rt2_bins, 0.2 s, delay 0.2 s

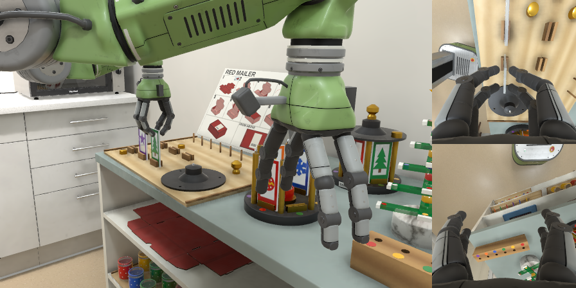R 484 -331 176, 0 0 -100, 0 100 0, 126, tips 18 -74 147, 18 74 147, -18 74 147, -18 -74 147. L 445 387 115, 0 0 -100, 96 27 0, 15, tips 18 15 146, 18 -15 147, -18 -15 146, -18 15 146. Base. Camera 248 -680 353, 33 91 -25, 94 -34 1

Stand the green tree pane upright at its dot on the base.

0 128 128 128 128 128 128 0 128 128 128 128 128 128 128 128 128 128 128 128 128 128 128 128 128 128 236 128 126 128 128 131 128 128 130 128 128 126 128 128 128 128
